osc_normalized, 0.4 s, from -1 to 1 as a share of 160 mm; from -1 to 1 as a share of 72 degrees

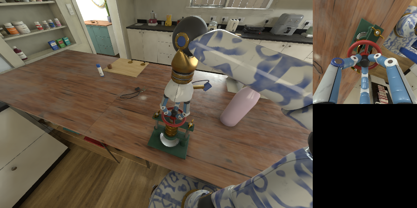R 288 203 239, -1 0 -100, -100 6 1, 20, tips 0 -17 146, 15 8 146, -16 9 146. Base. Head 20 46. Camera 16 179 556, 65 24 -72, 34 -94 0

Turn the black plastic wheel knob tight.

[-0.002, 0.003, -0.001, -0.008, -0.002, -0.665, 0.94, 0.000, 0.023, -0.015, -0.039, -0.021, -0.031, 0.030, -0.027, -0.030, 0.000, 0.000, 0.000, 0.000, 0.000]
